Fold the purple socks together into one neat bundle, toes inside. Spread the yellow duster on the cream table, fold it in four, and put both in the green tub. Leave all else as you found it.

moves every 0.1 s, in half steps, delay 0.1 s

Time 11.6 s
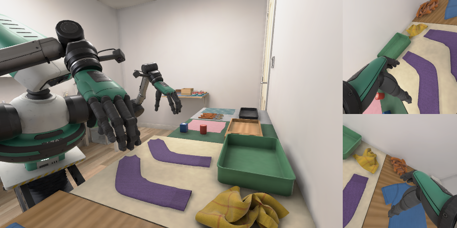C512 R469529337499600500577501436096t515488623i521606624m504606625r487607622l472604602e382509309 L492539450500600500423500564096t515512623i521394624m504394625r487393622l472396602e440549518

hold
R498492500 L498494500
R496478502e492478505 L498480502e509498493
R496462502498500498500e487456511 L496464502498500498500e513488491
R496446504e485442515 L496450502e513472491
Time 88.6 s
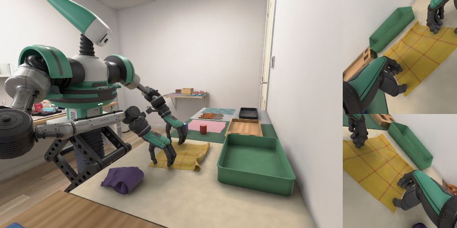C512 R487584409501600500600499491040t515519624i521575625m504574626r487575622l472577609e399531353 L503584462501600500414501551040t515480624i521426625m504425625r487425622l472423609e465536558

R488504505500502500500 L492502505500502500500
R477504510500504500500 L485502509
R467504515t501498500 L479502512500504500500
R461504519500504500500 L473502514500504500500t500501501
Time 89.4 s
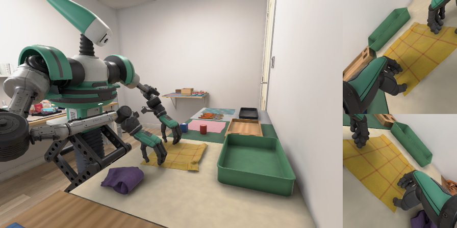C512 R476584414501600499599499487039t515521624i521575625m504574626r487575622l472577609e395533353 L495584466501600500416501555038t515479625i521426625m504426625r487425622l472423609e462532564

R463506517500504500500 L475504514500504500500
R471504512 L481502510t500504500
R481504508t500495501 L487502507m500499500
R490504505
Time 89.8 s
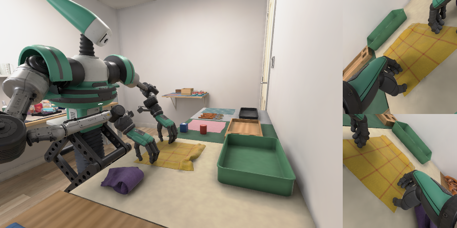C512 R469584418501600500599499484039t515520624i521575625m504574626r487575622l472577609e393534353 L490584468501600500418501557039t515480624i521426625m504426625r487425622l472423609e460529568

hold
hold
Rt501496500
R498506500 L500502502t500503501
R494504504500502500500 L498502506
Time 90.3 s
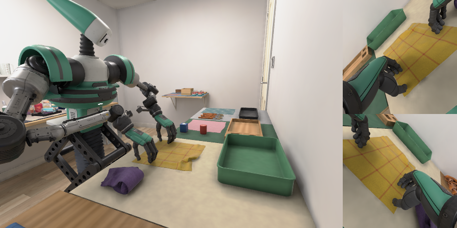C512 R468584418501600500599499484041t515518625i521575625m504574626r487575622l472577609e392534353 L489584469500600500418501557040t515481624i521426625m504426625r487425622l472423609e460529568

R491504511 L495502512m501499500
R487504519t500498500 L491504519
R486504525 L488504523500502500500
R488504521t501499500 L490504521m499500500
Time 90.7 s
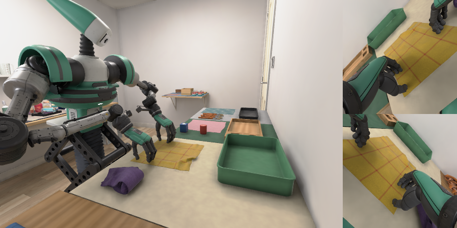C512 R467584421501600500599499483042t514517624i521575625m504574626r487575622l472577609e393536354 L488584471500600500418501558041t515481625i521426625m505425625r487425622l472423609e460526570

R491504517 L493504517t500502500
R495504508t502499500
Rt502500500 L498502504
hold
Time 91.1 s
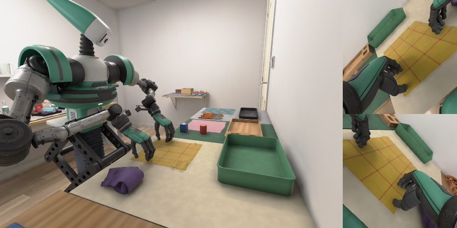C512 R465584424501600500599499483042t514518624i521575625m504574626r487575622l472577609e394538356 L487584474500600500419501558041t516481625i521426625m504425625r487425622l472423609e459522573

hold
R500496500 L502496500t499502500
R504486498t502497501i500503500m500504500r500503500l500503500 L506488500t499505500i500497500m500498500r500497500l500497500
R513474493500502500500t501494500i500506500m500506500r500505500l500506500 L518476495500498500500t499507500i500494500m500495500r500494500l500495500
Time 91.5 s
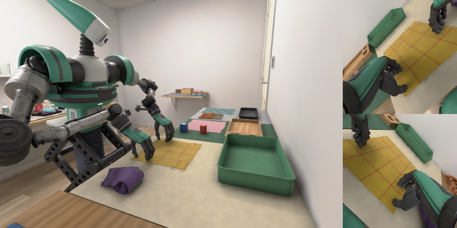C512 R465583424501600500599499483042t516518624i521575625m504575626r487576622l472577609e393537356 L487584474500600500419500558042t515483625i521426625m504425625r487425622l472423609e459522573

R525468486500506500500t499496500i500505500r500505500 L529468492500496500500t500504500r500495500l500495500
R542470477500512500500 L547470484500492500500
R556478468500518502500 L565478479500490500500
R558492467500518502500 L569492479500488500500
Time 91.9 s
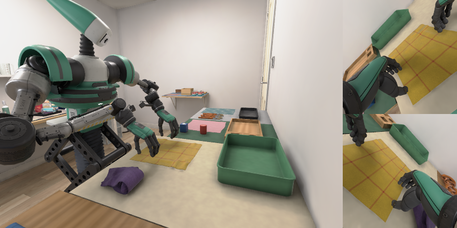C512 R472578420500600500597499478052t515513624i521580625m504580626r487581622l472583609e397536356 L494578472500600500416500555052t515487625i521420625m504420625r487419622l472418609e461523571

R550508470500516500500 L561506481500488498500
R534520479500512498500e512502505 L541518487500492498500t500499500
R519526488 L521526492
R506524496 L508526497
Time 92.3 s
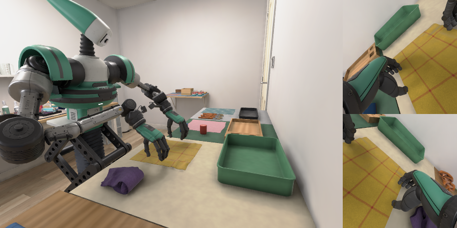C512 R481580415500600500595500468052t515513624i521580625m504580626r487581622l472583609e401537357 L505580468500600500413500549052t515487625i521420625m504420625r487419622l472417609e464530564

R500518500 L502520500
R500512500500502500500 L498510500
R500504500
hold
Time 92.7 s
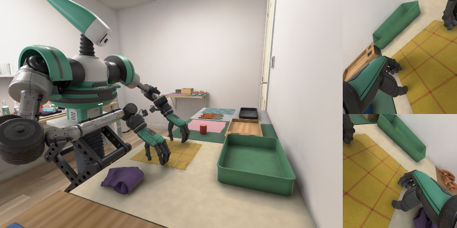C512 R481583414500600500594500467052t515513624i521580625m504580626r487581622l472583609e401538358 L506583468501600500413501549052t515486625i521420625m504420625r487419622l472417609e464532563

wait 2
R500502500 L500502500
R500506500 L500506500
R500508500 L500508500
R500508500 L500506500
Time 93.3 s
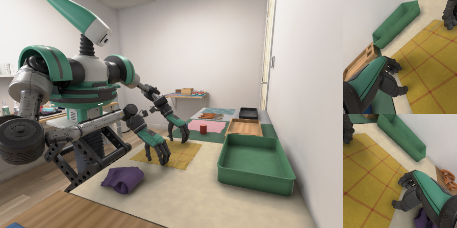C512 R481584414500600500594500467052t515513624i521580625m504580626r487581622l472583609e401538358 L506584468501600500413501549052t515486625i521420625m504420625r487419622l472417609e463532563

R498510500 L500508500
Rt500504500i500497500m500497500r500497500l500498500 Lt500497500i500503500m500503500r500503500l500503500
R500510500t500506500i500495500m500495500r500495500l500496500 Lt501495500i500505500m500505500r500505500l500506500
Ri500495500r500495500l500496500 Li500505500r500505500
